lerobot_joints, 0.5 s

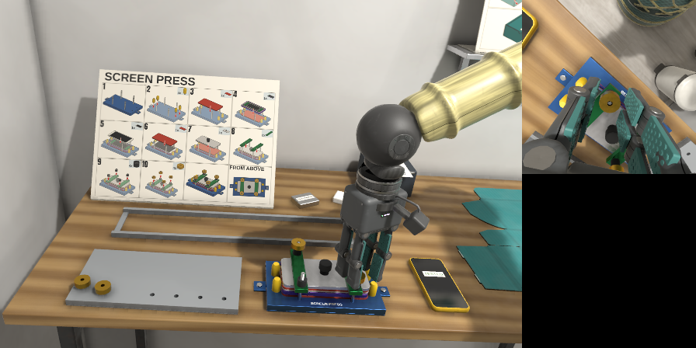R joints 126 47 44 129 -81 -62 -107, 564 -194 87, 0 0 -100, 5 100 0, 33. Torso joints 643. Base. Camera 172 249 533, 76 -47 -46, -49 -87 7
{"j1.pos": 126.2, "j2.pos": 46.9, "j3.pos": 44.1, "j4.pos": 129.3, "j5.pos": -81.0, "j6.pos": -61.7, "j7.pos": -106.6, "grip.pos": 29, "t1.pos": 643.1, "forward.pos": 0.0, "left.pos": 0.0, "turn_left.pos": 0.0}

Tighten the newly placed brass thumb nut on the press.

{"j1.pos": 124.4, "j2.pos": 47.8, "j3.pos": 46.4, "j4.pos": 129.2, "j5.pos": -81.6, "j6.pos": -63.5, "j7.pos": -152.7, "grip.pos": 12, "t1.pos": 643.0, "forward.pos": 0.0, "left.pos": 0.0, "turn_left.pos": 0.0}
